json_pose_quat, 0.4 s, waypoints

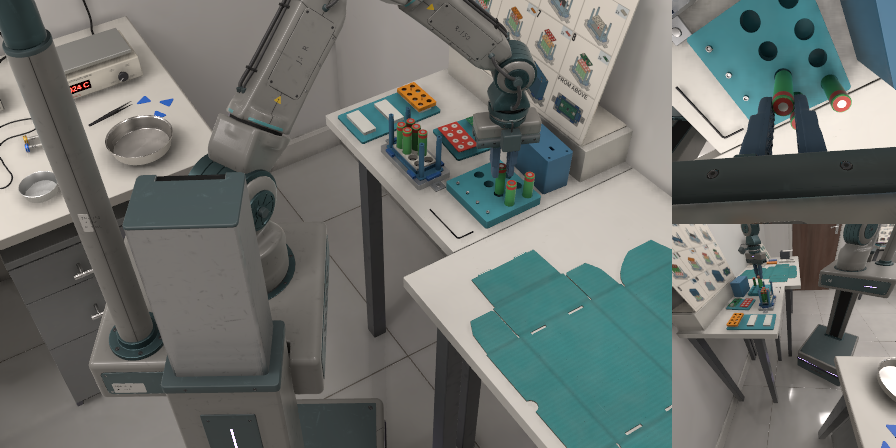R 317 -450 886, -1 -1 -100, 10 -99 1, 17. Base. Camera -835 -232 1899, 71 6 -70, 2 -100 -6
{"arm": {"position": [0.317, -0.450, 0.886], "rotation": [0.003, 0.999, 0.051, -0.004], "gripper": 0.017}, "base": [0.000, 0.000, 0.000]}

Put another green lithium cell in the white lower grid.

{"arm": {"position": [0.338, -0.417, 0.948], "rotation": [0.002, 1.000, 0.002, -0.001], "gripper": 0.000}}
